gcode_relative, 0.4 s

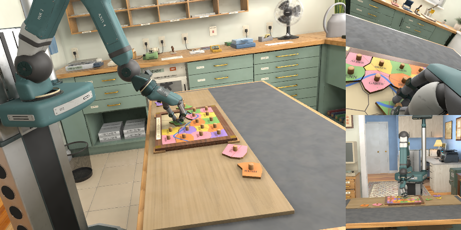R 493 142 40, 4 30 -95, 99 -13 0, 4, tips 16 37 124, 24 56 126, 7 57 124. Camera 814 -698 377, -35 87 -34, 94 33 -12

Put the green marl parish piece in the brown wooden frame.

G91 G1 X-0.3 Y0.1 Z-0.1 A0.0 B0.0 C0.3 S3.0
M100 (thumb) -0.2 -5.6 1.7
M100 (index) 0.6 2.3 0.7
M100 (middle) 0.0 2.2 0.7
